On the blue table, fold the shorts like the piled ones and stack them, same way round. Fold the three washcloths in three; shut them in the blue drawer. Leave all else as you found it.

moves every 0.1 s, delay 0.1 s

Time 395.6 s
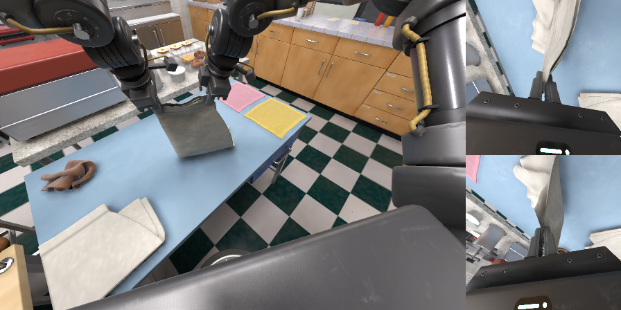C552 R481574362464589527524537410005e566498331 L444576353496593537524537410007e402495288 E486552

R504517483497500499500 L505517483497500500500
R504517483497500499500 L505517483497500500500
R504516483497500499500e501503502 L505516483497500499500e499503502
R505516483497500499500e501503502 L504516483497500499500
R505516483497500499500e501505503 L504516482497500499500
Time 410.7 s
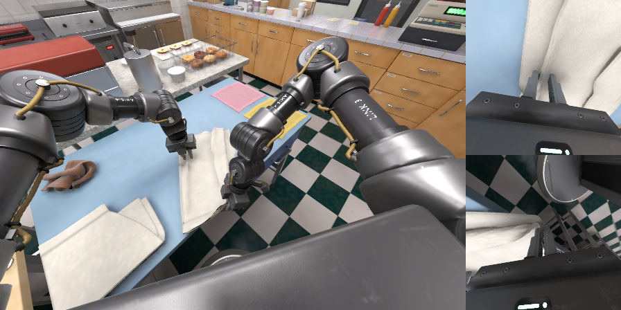C552 R497639300476596485526492404005e554540346 L449643359502600507598497518021e415542311 E486552

L497500499
L497500500500500500495
L496500500
L497500499500499500497
L497500499
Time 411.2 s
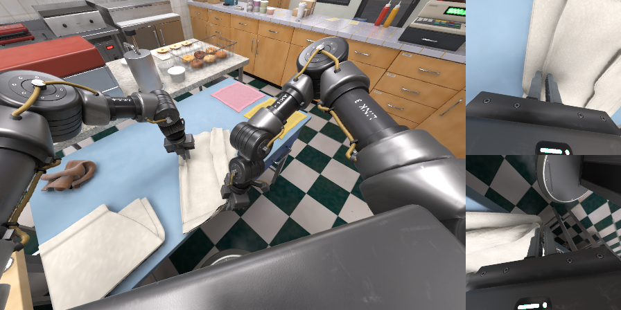C552 R497639300476596485526492404005e554540346 L448643359502600507598496518005e414542311 E486552

L497499499
hold
L499500500500500501495
hold
L500500500
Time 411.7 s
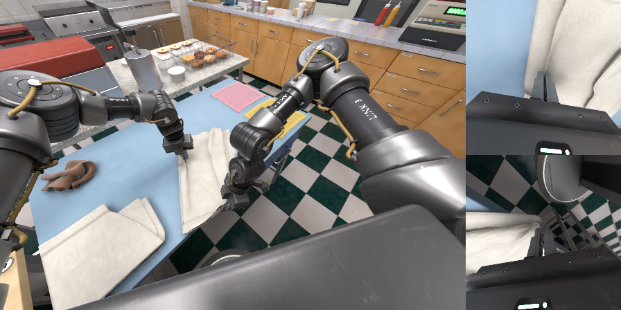C552 R497639300476596485526492404005e554540346 L447643359502600507598497519002e414542311 E486552

hold
hold
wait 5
L498496499
L497493499501500499500
L496490499
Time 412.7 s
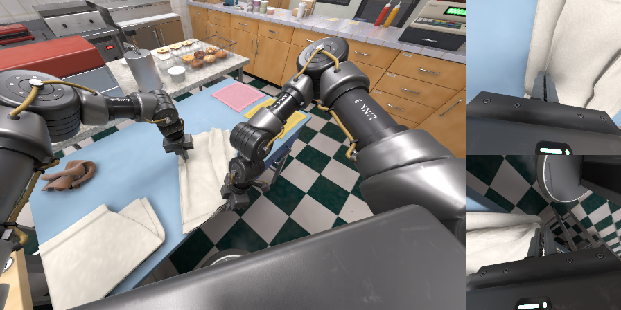C552 R497639300476596485526492404005e554540346 L446642359502600508598497519002e413541310 E486552

L495491499
L494492499
L493494498
L492495498
L491497498
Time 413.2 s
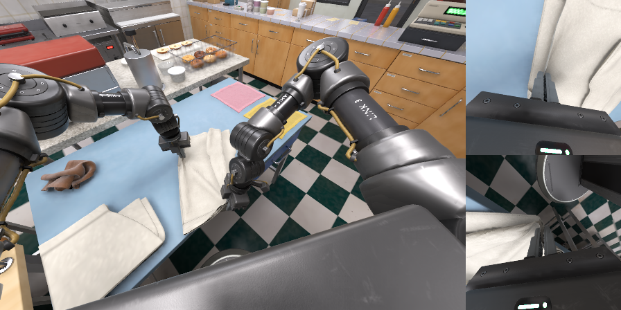C552 R497639300475596485526492404005e554540346 L444638358502600508598496519002e409539309 E486552

L491500498
L491502497
L491504498
L492505498
L495504499
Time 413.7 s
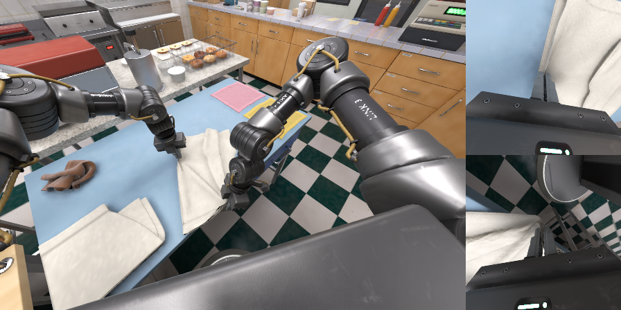C552 R497639300475596485526492404005e554540346 L440639357502600508598496519002e406539308 E486552

hold
L499500500
hold
hold
R499500500 L500503500
R498500501 L500506499500501501518
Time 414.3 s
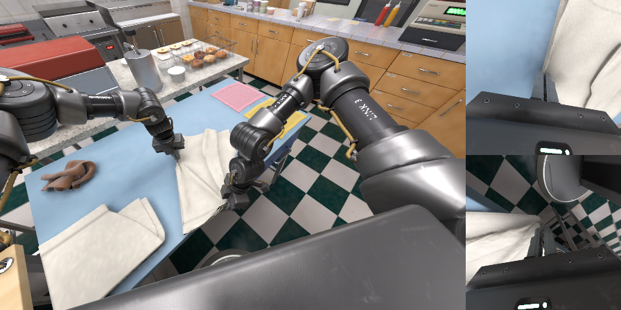C552 R497639300475596485526492404005e554540346 L439640357502600508598496519002e405540308 E486552

R498500501 L500506499
hold
hold
L501497500500500500510
L501484500
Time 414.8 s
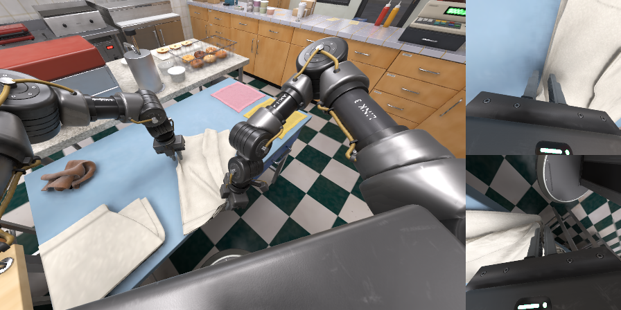C552 R497639300476596485526492404005e553540346 L439641357502600508598497518030e406540308 E486552

L501471500500500500506e499476496
L502472501501505500500
R500499500 L502483501503511500506
L504493502503514500500
L504495504504515500506
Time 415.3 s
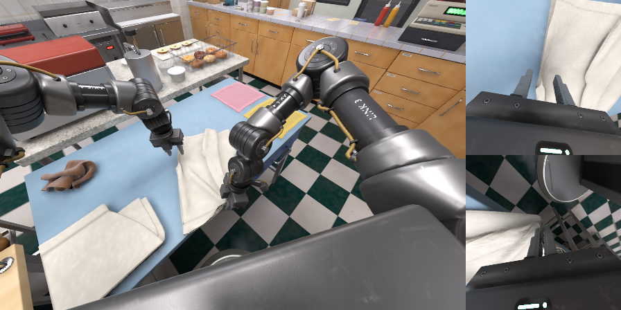C552 R497638300476596485526492404005e553540346 L439632357503599511600497507042e405532307 E486552

L505495505503515499500
L506494506504515499507
L506495507504515500500
L507496507504515500506
L507497508503514500500
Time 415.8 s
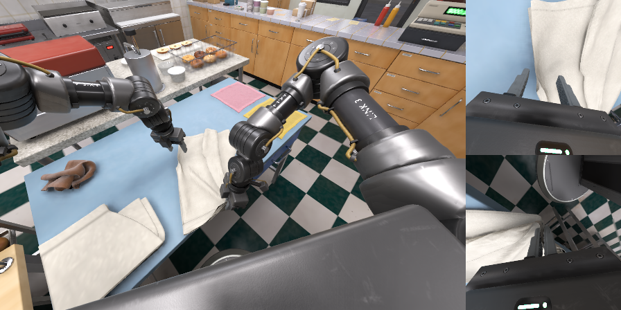C552 R497638300476596485526492404005e553540346 L442630360506599515598497481061e405530306 E486552

L507497508504514500506
L508498508504515500500
L508498507504515500506
L508498508504515499500
L508499508504515499507
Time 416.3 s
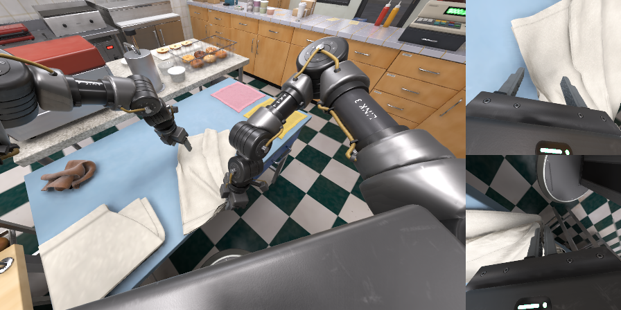C552 R497638300476596485526492404005e553540346 L446628364511598519591498458073e407530307 E486552

L507500507503514500500
L508500506503514500504
L507500506503515499500e496507500
L507500505503516497504e490512499
L506502505503515496500
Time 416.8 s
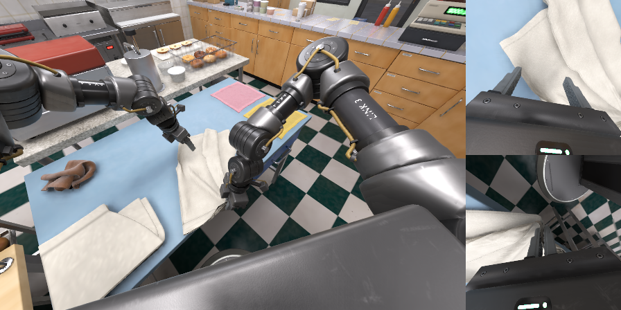C552 R497638300475596485526492404005e553540346 L450629367518596521577500436088e406532307 E486552

L506503505503515496505
L508505505502515496500
L508506504502515497504
L508506504502515497500
L507506504503515496504
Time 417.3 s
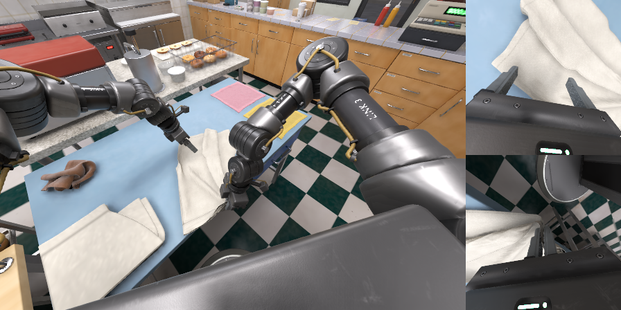C552 R497638300476596485526492404005e553540346 L453631370528594519558499419097e405536307 E486552

L507506504503516496500
L507507504502516496504
L508507505502515497500
L507507505502515497505
L507507504503515497500
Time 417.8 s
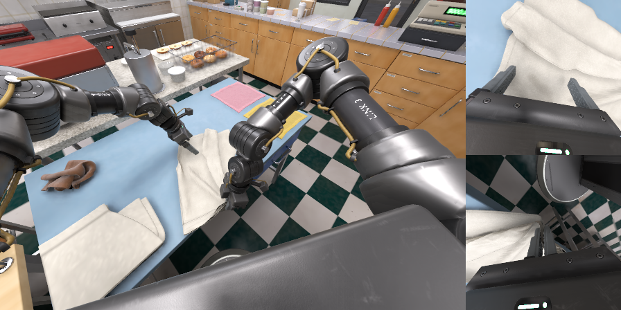C552 R497638300476596485526492404005e553540346 L457634372538592513535499406110e408540309 E486552

L506506504502514496500e506515503
L504503503502509497500e503513501
L502501501501504499500
hold
hold
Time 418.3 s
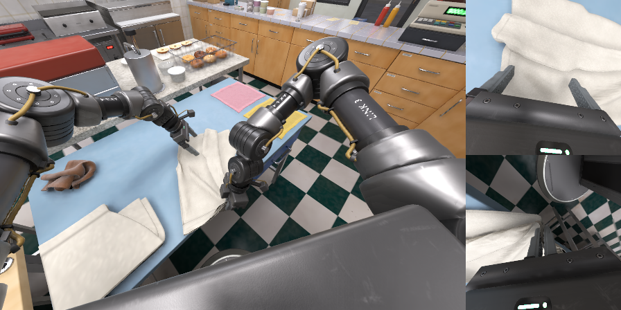C552 R497638300476596485526492404005e554540346 L459636373543590510522501402110e409545310 E486552

hold
hold
R499500500
hold
L500500500
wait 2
